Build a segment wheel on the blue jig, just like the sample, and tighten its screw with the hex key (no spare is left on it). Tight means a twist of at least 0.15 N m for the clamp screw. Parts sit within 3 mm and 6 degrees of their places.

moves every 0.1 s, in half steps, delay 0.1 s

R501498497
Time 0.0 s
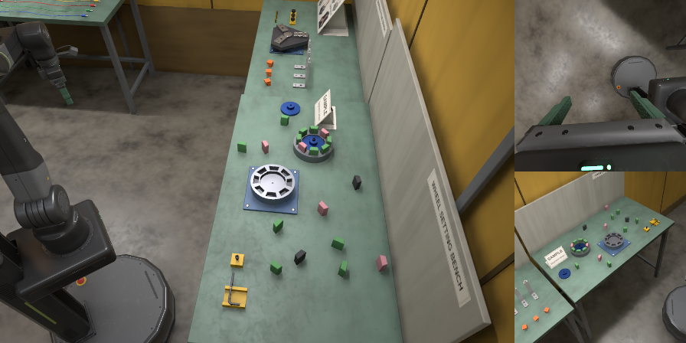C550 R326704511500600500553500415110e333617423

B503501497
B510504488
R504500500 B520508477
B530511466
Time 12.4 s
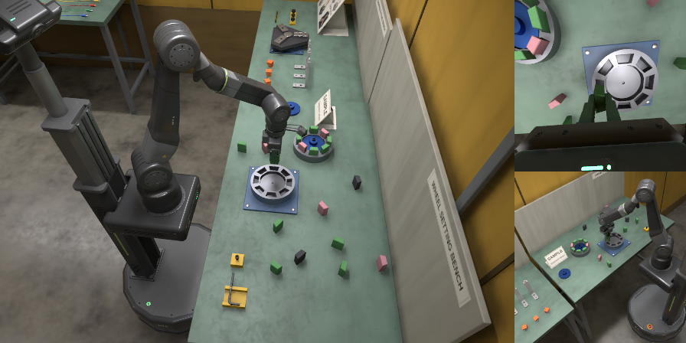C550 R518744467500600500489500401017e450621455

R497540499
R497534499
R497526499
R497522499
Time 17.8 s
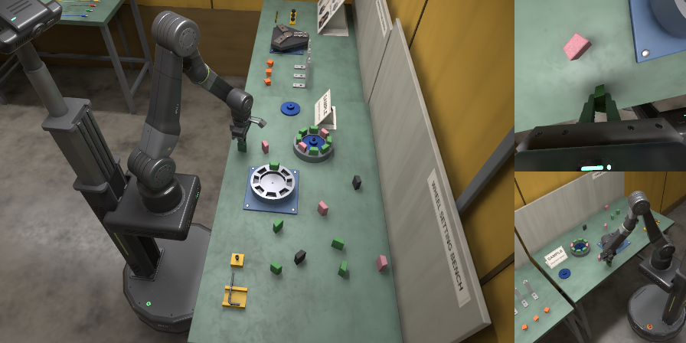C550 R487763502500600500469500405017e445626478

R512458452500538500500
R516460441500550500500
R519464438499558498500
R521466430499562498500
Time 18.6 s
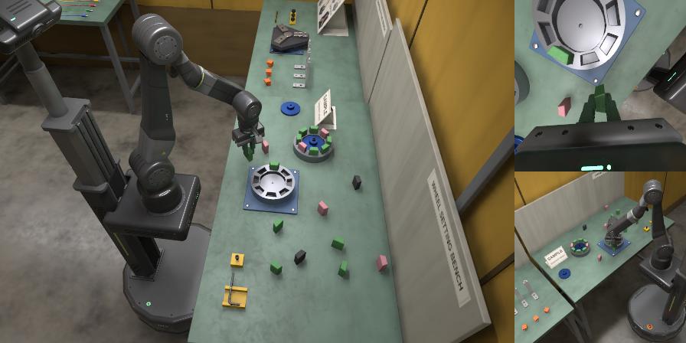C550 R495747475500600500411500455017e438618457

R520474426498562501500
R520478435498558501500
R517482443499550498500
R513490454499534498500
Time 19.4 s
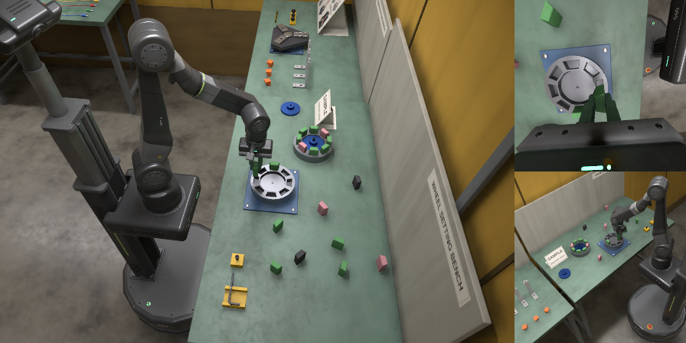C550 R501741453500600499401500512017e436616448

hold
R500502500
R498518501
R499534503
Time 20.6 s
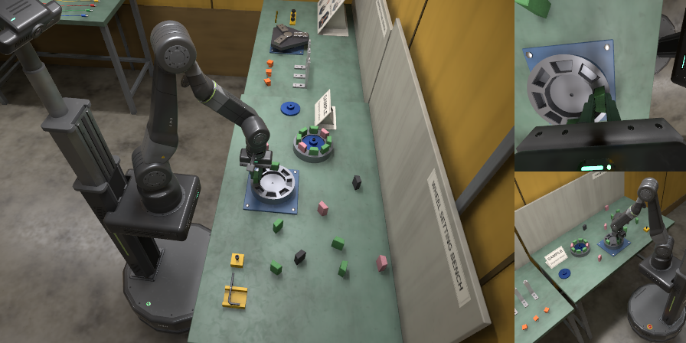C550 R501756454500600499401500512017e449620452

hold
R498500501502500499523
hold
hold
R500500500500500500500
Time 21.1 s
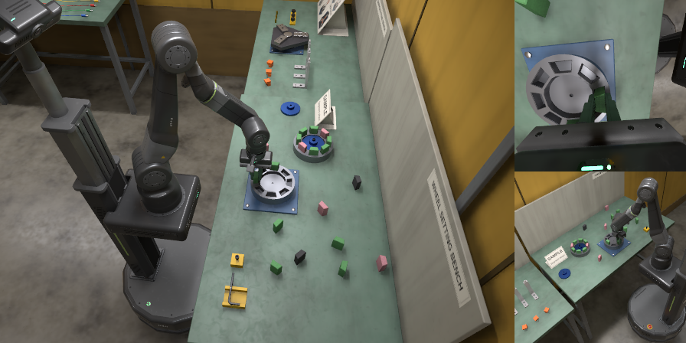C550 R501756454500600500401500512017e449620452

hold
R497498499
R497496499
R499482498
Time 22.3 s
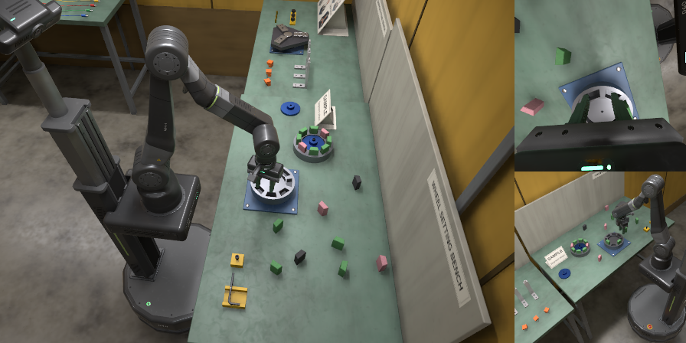C550 R510747431500600500410500544040e449620443

R540528399499542498500
R529526426497530499500
R516522459497514499500
R506512484
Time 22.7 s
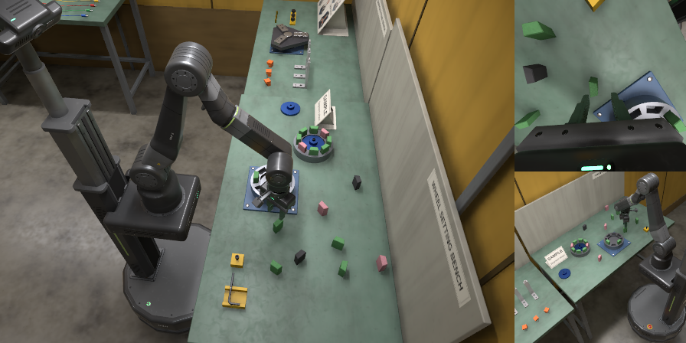C550 R518753410500600500427500568040e461625434

hold
hold
hold
hold
hold
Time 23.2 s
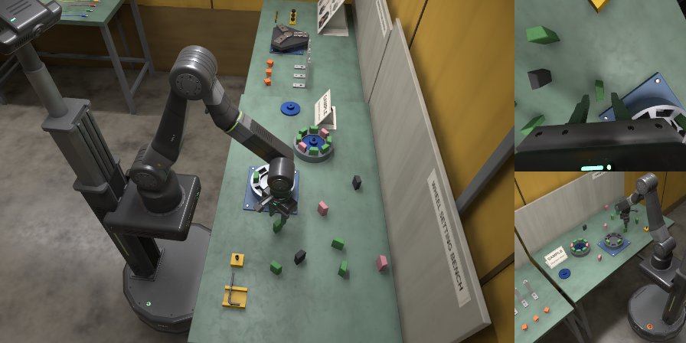C550 R519754408500600500428501569040e463626433

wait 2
R499510503
R501522502501502502500
R501534502
R500540500
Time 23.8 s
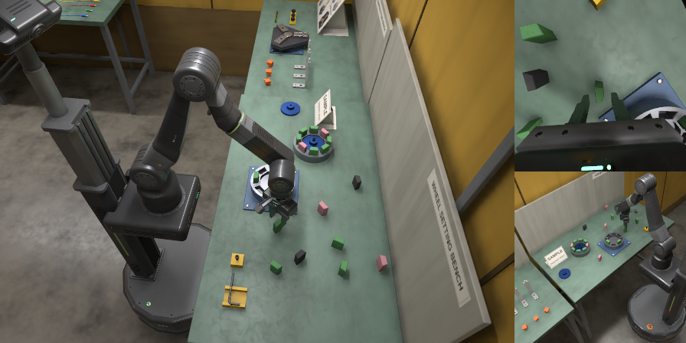C550 R520757408500600500428500570040e465627433

R498536501
R498526501
R498512501
hold
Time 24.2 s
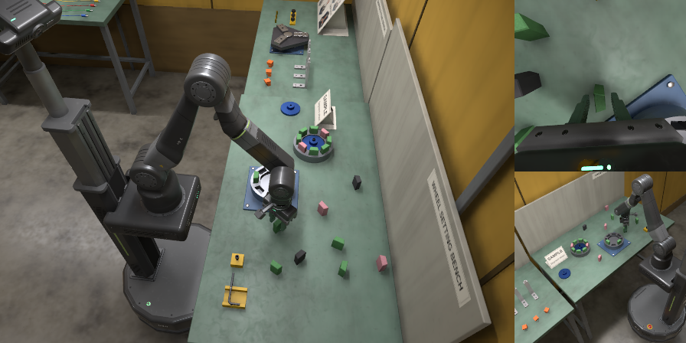C550 R520765408499600500428500570040e471630432

hold
R498498501500500500460
hold
hold
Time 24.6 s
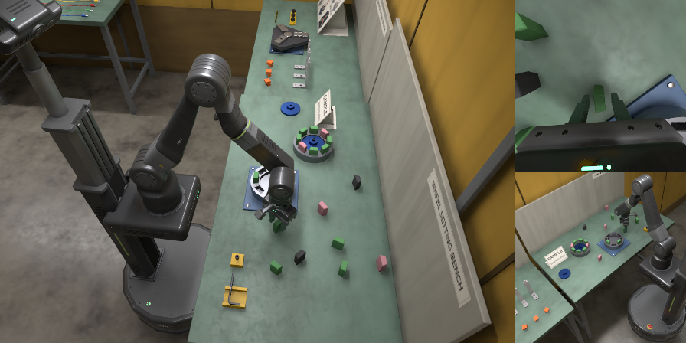C550 R520765409499600500428500570038e471631432

hold
hold
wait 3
R498484501
R499462503
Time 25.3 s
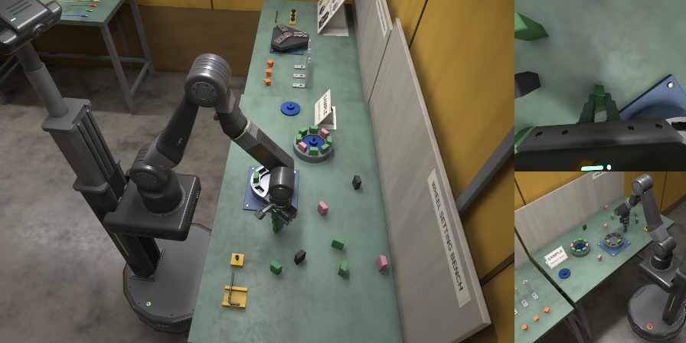C550 R520764409499600500428499570017e471631432

R502432517499504498500
R506412535499508498500
R511414568500510500500
R518432596500512500500
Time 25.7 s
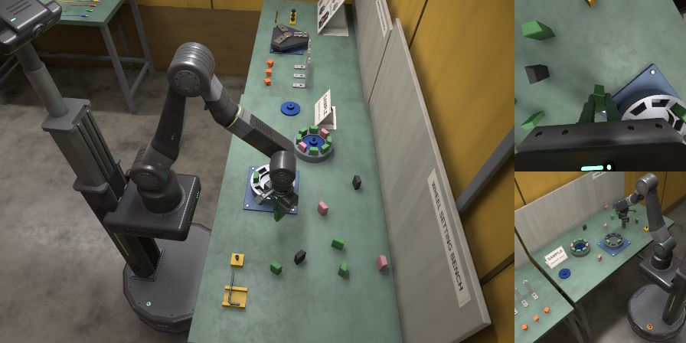C550 R521749414500600500431501572017e461625435

R521454608500512500500
R518470602502510499500
R514488575502506499500
R508500545502504499500
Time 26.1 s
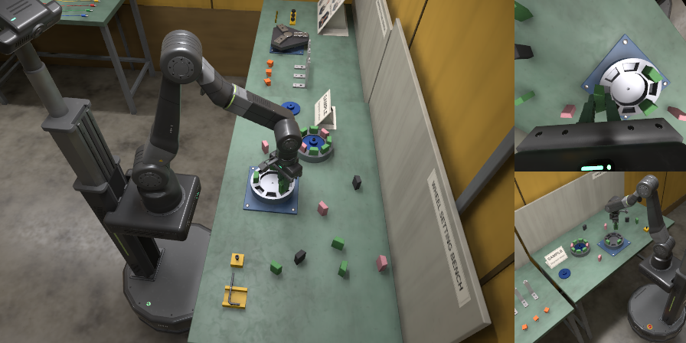C550 R525740436501600499437501578017e455622444

R503504521
hold
hold
hold
R497500499
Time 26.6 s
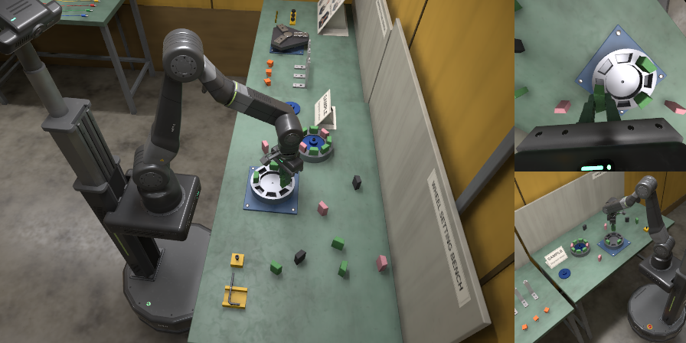C550 R526741440501600500438500578017e455622446

hold
R496500497
hold
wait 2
R498516501
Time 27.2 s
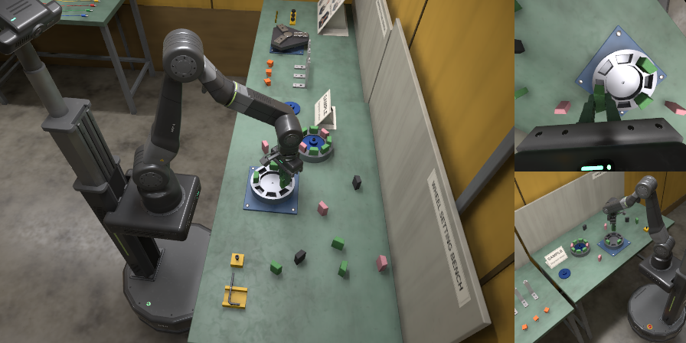C550 R526741440501600500438500578017e455622446

R501536502
R500542500
R500538500500500500500
R497532499
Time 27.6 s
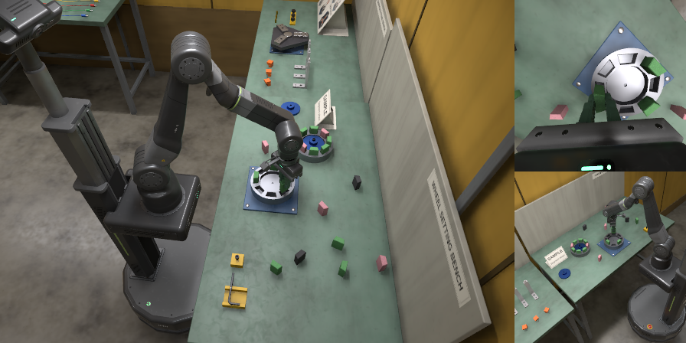C550 R526748440500600500438500578017e460624447

R497526499
R497522499
R498520501
R498512501
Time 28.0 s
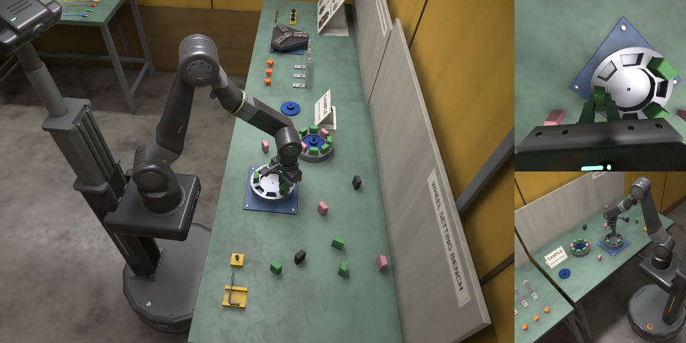C550 R526755440500600500438500578017e464627447

hold
hold
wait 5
R500498500500500500523
hold
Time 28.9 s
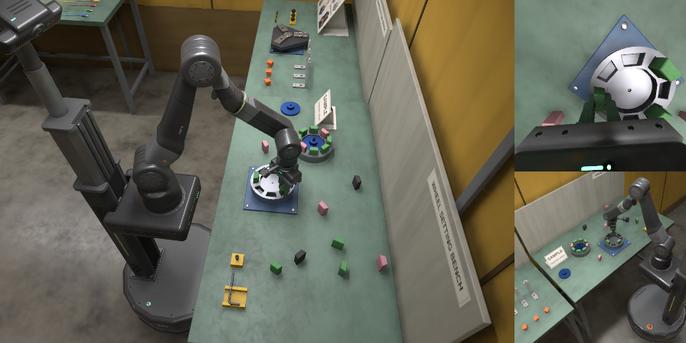C550 R526756440500600500438500578017e465627447

hold
hold
R497498499
hold
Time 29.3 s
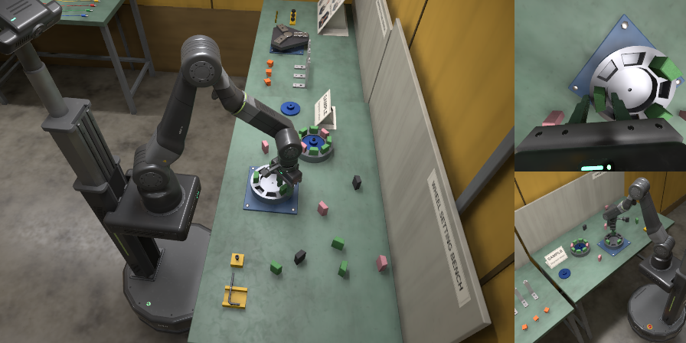C550 R527756440500600500438500578040e466627447

R497492499
R497478499
R503458492500498500500
R513440476500494500500
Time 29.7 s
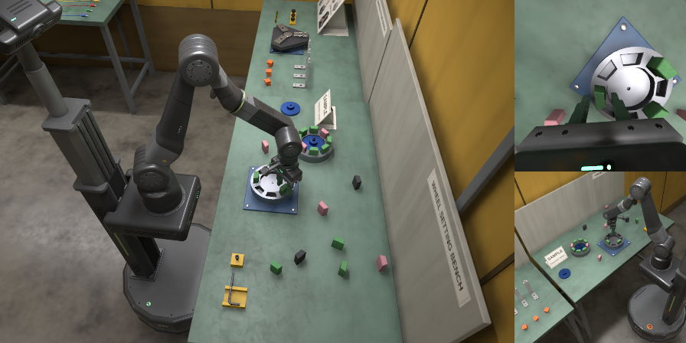C550 R527752440500600500438500578040e464626447

R528446448500488500500
R548472419500480500500
R559496402500476500500
R562510399500478500500
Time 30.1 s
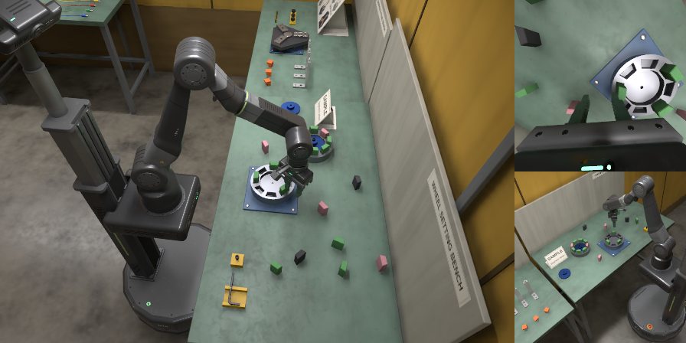C550 R535744426500600500429500571040e463626442

R562512399500480500500
R560512400498480501500
R559512398497480499500
R560512400499480498500
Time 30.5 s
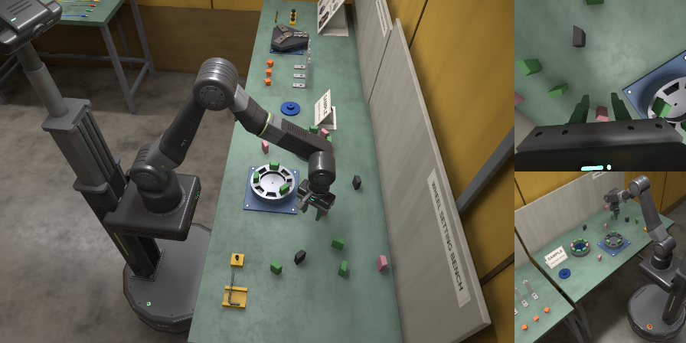C550 R548747404499600500419499559040e476634432

R560512400500480500500
R560514400500480500500
R558516403499480498500
R553516412499480498500
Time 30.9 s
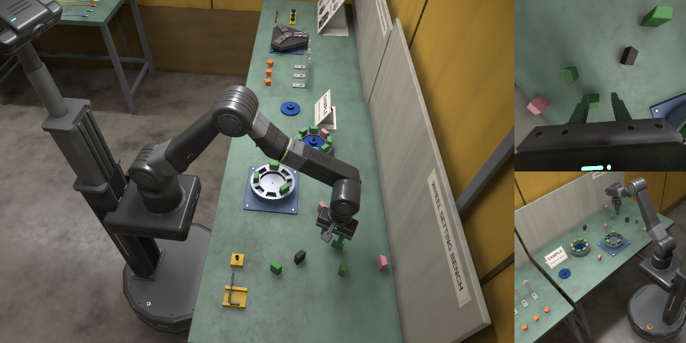C550 R562750382499600501411499546040e488645420

R542516431499484498500
R526516456
R512510479
R505502496497498499500
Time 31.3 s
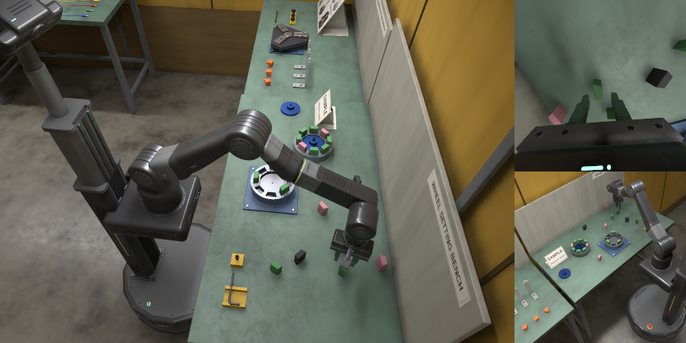C550 R570754369500600501407499537040e496657412

hold
R497500504500500500500
hold
hold
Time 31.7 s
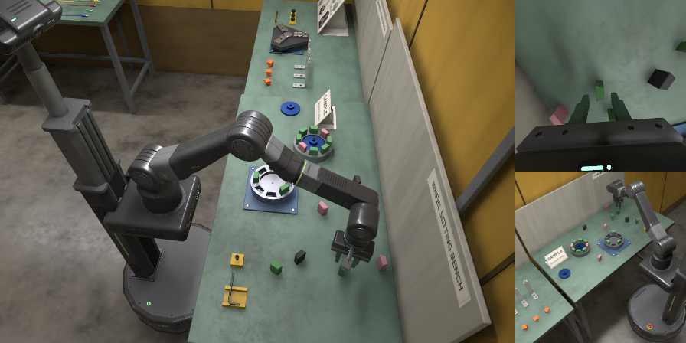C550 R570754368500600500407500537040e496658411

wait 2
R499496503
hold
R497498504
hold
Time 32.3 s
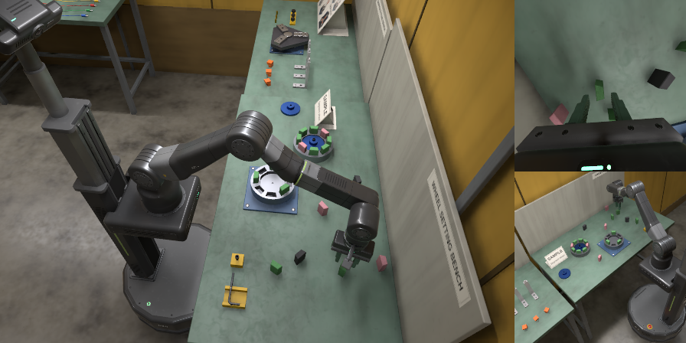C550 R570754369500600500407500537040e496658411

hold
R500510500
R501522502
R501534502
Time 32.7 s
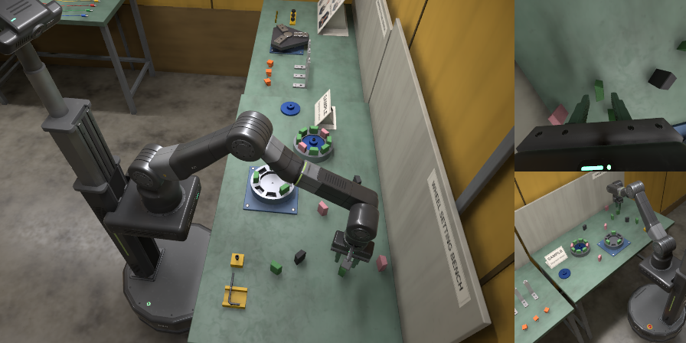C550 R570756369500600500407500537040e497658411

R499540503499500498500
R498536501
R498526501
R498514501
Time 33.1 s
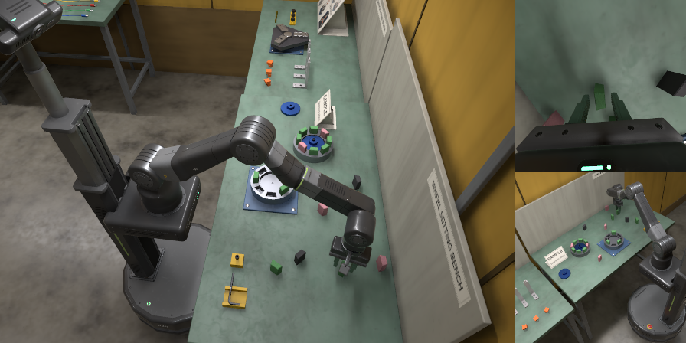C550 R570764369500600500407500537040e499662411

hold
hold
R498498501500500500460
hold
hold
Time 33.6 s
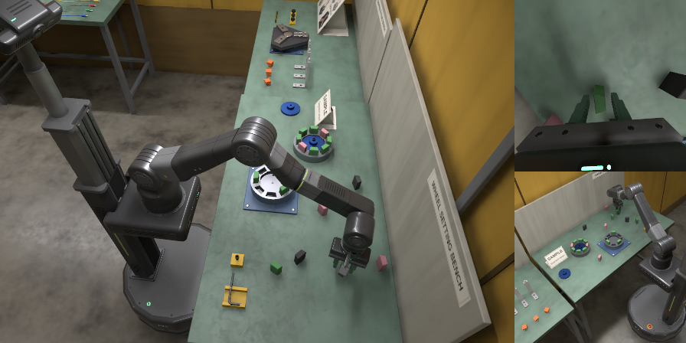C550 R570765369500600500407500537040e499663410

hold
hold
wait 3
R497482504
R495462507500498500500
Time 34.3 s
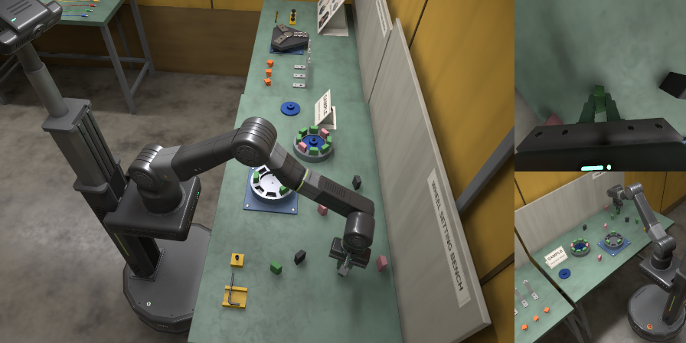C550 R570765369500600500407500537017e499663410

R486436527500494500500
R475420550500492500500
R462426578500490500500
R452446599500490500500
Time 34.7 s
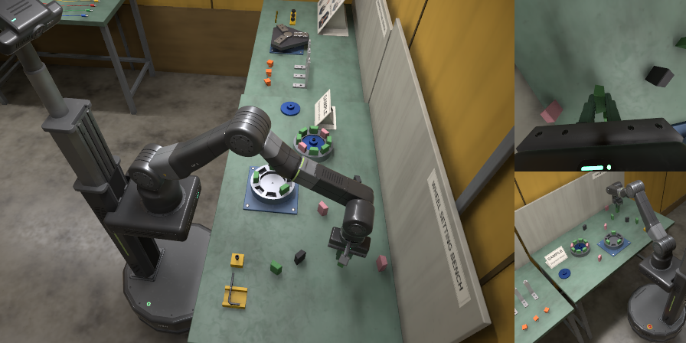C550 R568753374501600500406501533017e494654415

R447464610500490500500
R444474614501492502500
R442480615501492502500
R444482614500492500500
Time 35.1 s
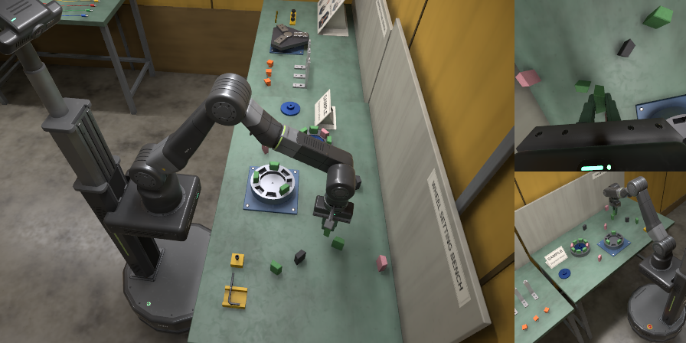C550 R557744397501600500404501526017e482639427

R444480614500492500500
R442480615501492502500
R444480614503490501500
R444482614503490501500
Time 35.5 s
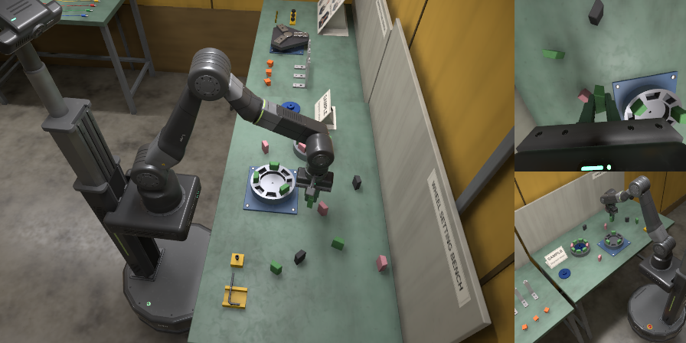C550 R545740422500600499402501520017e470630439

R448490608500492500500
R453498596500492500500
R466508568501492502500
R480516536
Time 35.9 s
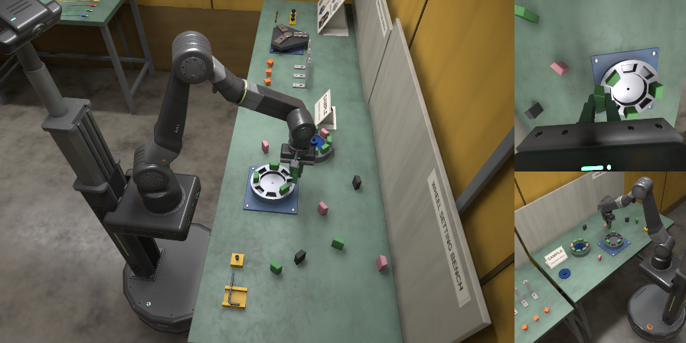C550 R534739445500600499401501514017e460624448

R493512512
R496504502502500499500
hold
hold
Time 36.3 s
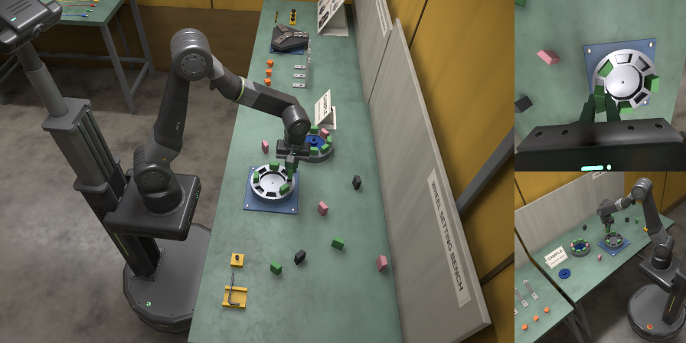C550 R532741450500600500401500512017e459624450

hold
hold
R499498498
R501498497
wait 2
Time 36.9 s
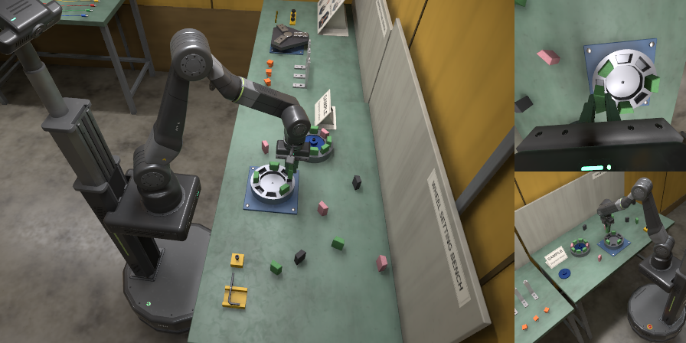C550 R532741450500600500401500512017e459624450

hold
R496518500
R496536500
R497544499
R497540499
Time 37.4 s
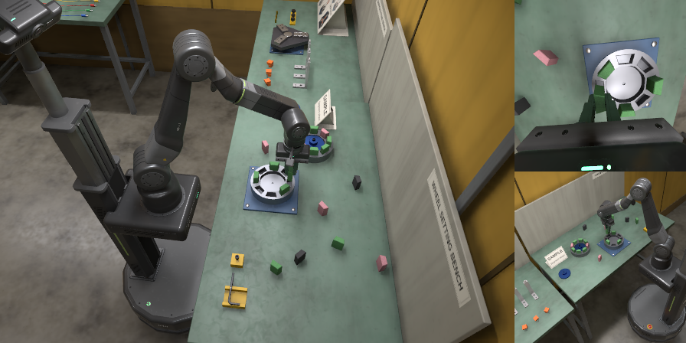C550 R532745450500600500401500512017e462626451

R497534499
R497526499
R497522499
R497520499
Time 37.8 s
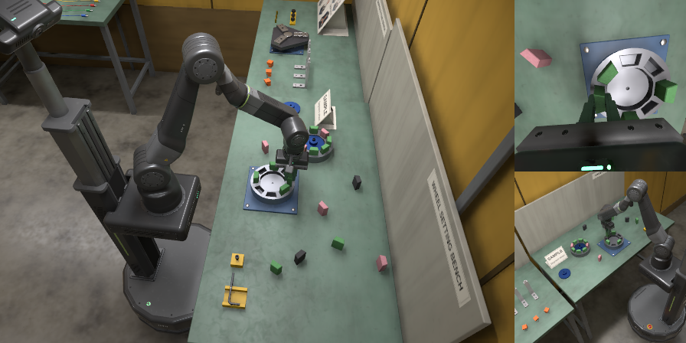C550 R532753450500600500401500512017e467628452

R497512499
hold
R497500499
hold
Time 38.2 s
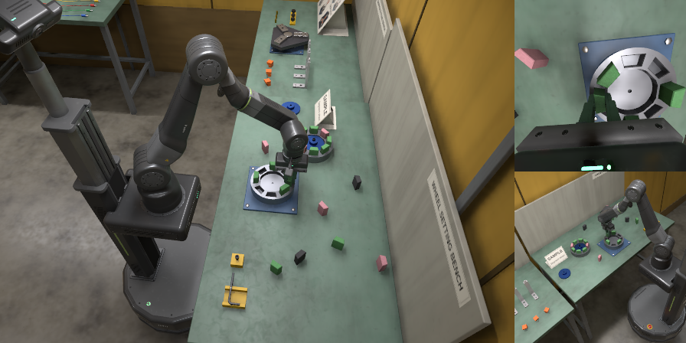C550 R532756450500600500401500512017e468629452

R497500499500500500523
hold
hold
hold
hold
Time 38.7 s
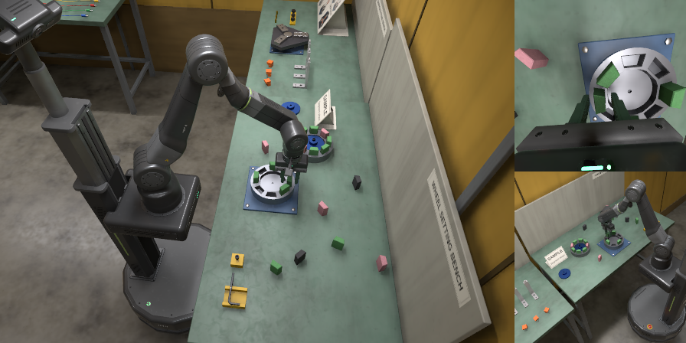C550 R532756450500600500401500512040e469630452

hold
R498496501
R498484501
R499470498500498500500
R508452489500492500500
R523442478500482500500
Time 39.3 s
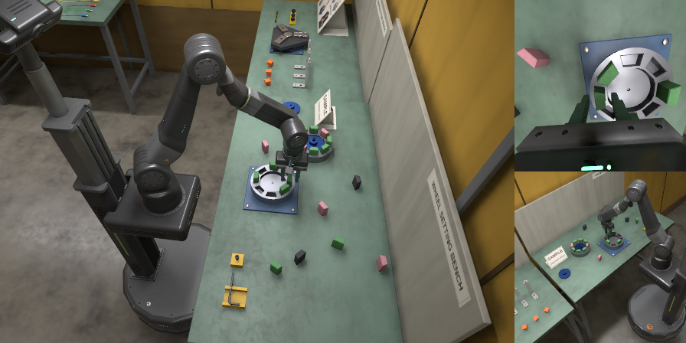C550 R532753450500600500401500511040e467628452

R542462462500466500500
R560492449500454500500
R575514435500448500500
R581524429500448500500
